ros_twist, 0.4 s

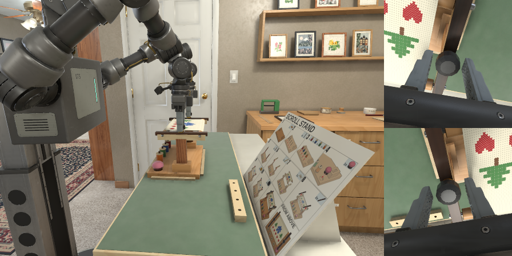R 479 -59 214, 0 0 -100, 15 99 0, 46. L 521 209 215, 0 0 -100, 12 99 1, 42. Base. Camera 473 -824 399, 6 97 -24, 100 -6 -1

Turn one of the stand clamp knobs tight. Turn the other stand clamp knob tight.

right_twist: {linear: {x: 0.000, y: 0.000, z: 0.000}, angular: {x: 0.00, y: 0.00, z: 0.00}}
right_gripper: {position: 0.006}
left_twist: {linear: {x: 0.002, y: 0.001, z: 0.000}, angular: {x: 0.00, y: 0.00, z: 0.05}}
left_gripper: {position: 0.002}
cmd_vel: {linear: {x: 0.000, y: 0.000}, angular: {z: 0.000}}
